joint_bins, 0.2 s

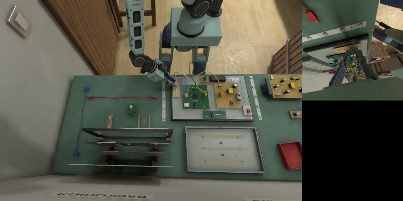R joints 64 39 23 127 20 45 -153, 306 -87 68, 2 62 -79, -100 -3 -5, 19. Torso joints 348. Base. Camera 732 -148 880, -36 -7 -93, -4 100 -5

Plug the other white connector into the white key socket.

129 128 128 129 128 127 127 18 128 128 128 128
